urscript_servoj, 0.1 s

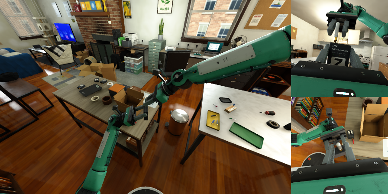R joints 135 27 -139 119 -16 15 -53, 516 -7 359, 13 69 -71, 98 -19 0, 28. L joints 11 3 -12 103 -60 69 -76, 503 4 304, -2 -86 50, -100 1 -1, 54. Torso joints 658. Base. Head 0 40. Camera 140 -1 709, 76 0 -65, 0 -100 0
servoj([2.3627, 0.4692, -2.4209, 2.0721, -0.2852, 0.2553, -0.9321]) # right
rq_move(190) # right
servoj([0.1849, 0.0454, -0.2126, 1.7932, -1.0453, 1.2000, -1.3340]) # left
rq_move(129) # left
set_torso([0.658])
set_base([0.000, 0.000, 0.0000])
set_head([-0.0014, 0.6983])

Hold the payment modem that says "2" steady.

servoj([2.4904, 0.2679, -2.4929, 1.9980, -0.2923, 0.4215, -0.7883]) # right
servoj([0.1846, 0.0455, -0.2125, 1.7919, -1.0453, 1.2006, -1.3350]) # left
rq_move(153) # left
set_base([0.000, 0.000, -0.0002])
set_head([0.0011, 0.6983])
